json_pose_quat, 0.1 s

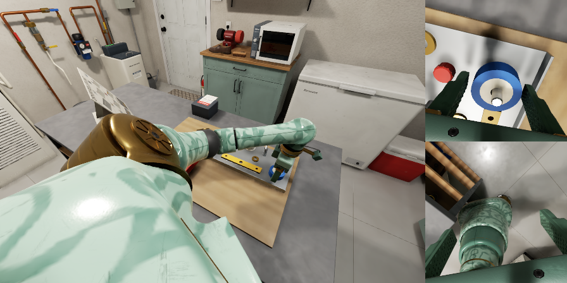R 374 -172 163, 0 0 -100, 0 -100 0, 110. L 486 329 46, -5 7 -100, -84 -55 0, 69. Base. Head 64 42. Camera 85 75 575, 32 66 -68, 90 -44 0
{"right": {"position": [0.374, -0.172, 0.163], "rotation": [0.000, -1.000, 0.000, 0.000], "gripper": 0.110}, "left": {"position": [0.486, 0.329, 0.046], "rotation": [0.021, -0.878, 0.476, 0.040], "gripper": 0.069}, "base": [0.000, 0.000, 0.000], "head": [1.115, 0.741]}

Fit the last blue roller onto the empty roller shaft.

{"left": {"position": [0.485, 0.329, 0.045], "rotation": [0.021, -0.879, 0.475, 0.041], "gripper": 0.072}}
